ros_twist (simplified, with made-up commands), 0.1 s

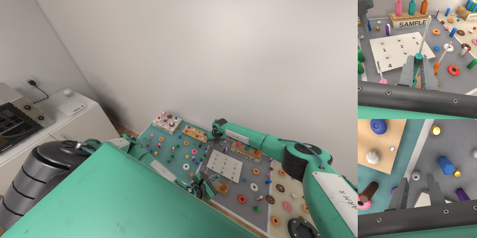R 625 45 33, 0 1 -100, 53 -85 -1, 32. L 375 -38 139, 79 -45 -41, -49 -87 1, 13. Base. Camera 124 40 790, 58 33 -75, 49 -87 0

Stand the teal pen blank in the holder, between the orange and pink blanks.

right_twist: {linear: {x: 0.000, y: 0.000, z: 0.000}, angular: {x: 0.00, y: 0.00, z: 0.00}}
right_gripper: {position: 0.032}
left_twist: {linear: {x: 0.002, y: -0.001, z: -0.023}, angular: {x: 0.00, y: 0.00, z: 0.00}}
left_gripper: {position: 0.007}
cmd_vel: {linear: {x: 0.000, y: 0.000}, angular: {z: 0.00}}
